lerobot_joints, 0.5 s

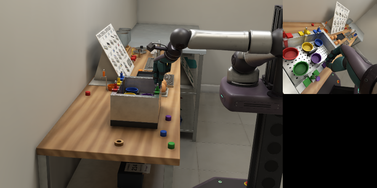R joints -100 66 -94 102 29 70 70, 431 196 158, 7 -5 -100, 42 -90 8, 2, tips 15 38 124, 24 53 125, 6 56 125, -11 43 56, -22 42 51. Torso joints 584. Base. Camera 375 1628 593, 8 -94 -33, -99 -10 3
{"j1.pos": -99.9, "j2.pos": 66.3, "j3.pos": -94.3, "j4.pos": 101.7, "j5.pos": 28.6, "j6.pos": 69.8, "j7.pos": 70.2, "grip.pos": 2, "thumb_x.pos": 15.0, "thumb_y.pos": 37.8, "thumb_z.pos": 124.1, "index_x.pos": 23.6, "index_y.pos": 53.3, "index_z.pos": 125.4, "middle_x.pos": 6.3, "middle_y.pos": 56.2, "middle_z.pos": 124.8, "ring_x.pos": -10.5, "ring_y.pos": 43.1, "ring_z.pos": 55.5, "little_x.pos": -22.1, "little_y.pos": 41.6, "little_z.pos": 50.9, "t1.pos": 584.1, "forward.pos": 0.0, "left.pos": 0.0, "turn_left.pos": 0.0}

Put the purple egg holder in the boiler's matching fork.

{"j1.pos": -99.7, "j2.pos": 64.7, "j3.pos": -96.2, "j4.pos": 100.2, "j5.pos": 27.0, "j6.pos": 71.6, "j7.pos": 69.3, "grip.pos": 21, "thumb_x.pos": 15.0, "thumb_y.pos": 29.0, "thumb_z.pos": 124.2, "index_x.pos": 23.8, "index_y.pos": 64.4, "index_z.pos": 125.5, "middle_x.pos": 6.4, "middle_y.pos": 64.1, "middle_z.pos": 125.2, "ring_x.pos": -9.5, "ring_y.pos": 39.1, "ring_z.pos": 58.5, "little_x.pos": -21.1, "little_y.pos": 38.6, "little_z.pos": 53.9, "t1.pos": 584.1, "forward.pos": 0.0, "left.pos": 0.1, "turn_left.pos": 0.0}
